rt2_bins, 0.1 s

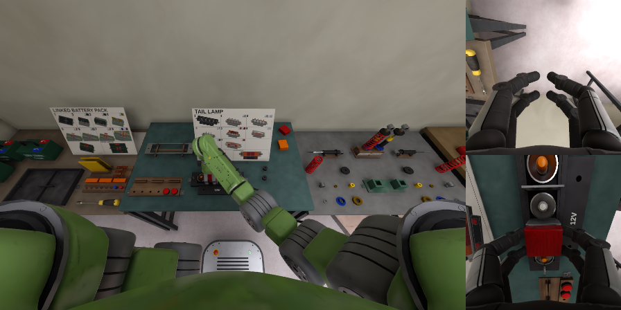R 467 109 62, -1 -1 -100, -100 0 1, 53, tips 18 -34 146, 18 35 146, -18 35 146, -18 -34 146. L 91 589 124, 0 15 -99, -99 -14 -2, 10, tips 18 13 146, 18 -13 146, -18 -13 146, -18 13 146. Base. Head 0 57. Camera 102 3 814, 54 0 -84, 0 -100 0

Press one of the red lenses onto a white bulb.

0 128 128 126 128 128 128 177 128 128 128 128 128 128 128 128 128 128 128 128 128 128 128 128 128 128 234 128 128 128 128 128 128 128 128 128 128 128 128 128 128 128 128 128
